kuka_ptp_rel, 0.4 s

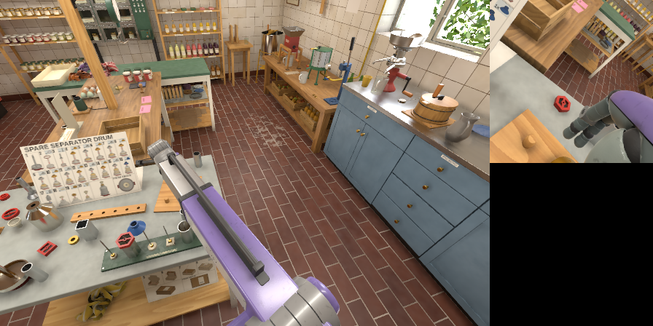R joints -3 91 148 -16 -59 29, 784 4 158, -1 1 -100, 93 -37 -2, 50, tips 15 15 122, 23 80 123, 6 80 123, -9 31 79, -18 32 70. Torso joints 686. Base. Camera 25 123 833, 61 -43 -67, -57 -82 0

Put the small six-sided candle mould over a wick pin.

PTP_REL {A1 6.28, A2 -1.11, A3 59.0, A4 2.78, A5 2.49, A6 -5.39}
